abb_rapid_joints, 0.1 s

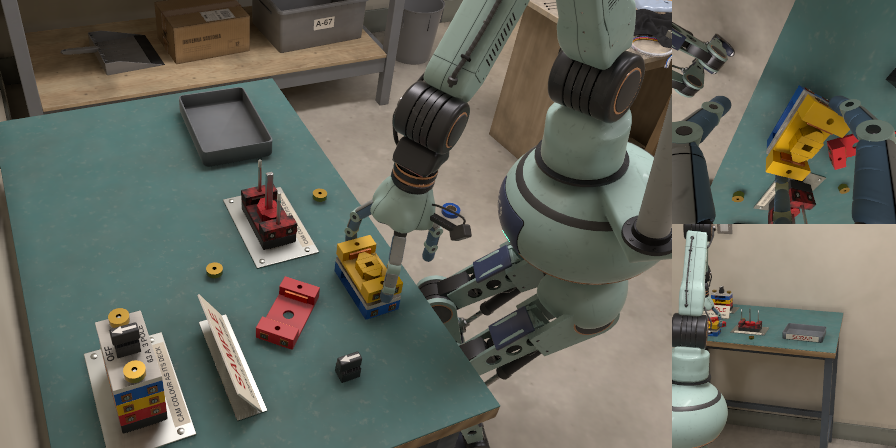R joints -41 15 116 -14 36 30, 328 287 52, 10 5 -99, 93 35 11, 120, tips 0 -73 147, 59 30 149, -58 30 148. Torso joints 215. Camera 505 1014 796, -9 -73 -68, -100 5 9
MoveAbsJ [-40.8,15.4,115.9,-14.0,35.9,30.1], vmax, fine, tool0;
g_MoveTo 120.2;
Set_thumb [0.0,-72.8,146.8];
Set_index [58.7,29.9,148.9];
Set_middle [-58.4,29.9,148.0];
Set_torso [214.9];

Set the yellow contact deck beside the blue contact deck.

MoveAbsJ [-40.8,16.0,116.4,-14.4,34.8,30.6], vmax, fine, tool0;
g_MoveTo 105.5;
Set_thumb [0.0,-73.2,146.7];
Set_index [44.9,26.9,150.2];
Set_middle [-45.9,27.6,149.1];
